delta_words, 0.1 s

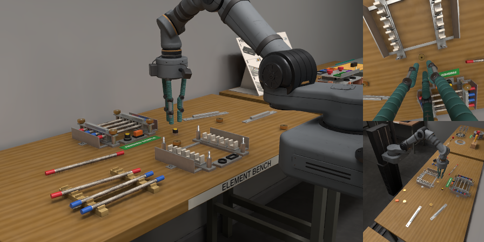R -32 396 1342, 1 100 -1, -27 -1 -96, 26. Base. Camera 487, 0 29 96, 100 1 0

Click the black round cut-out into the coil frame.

R right 1 down 1 away 58 cw 1 B500500500
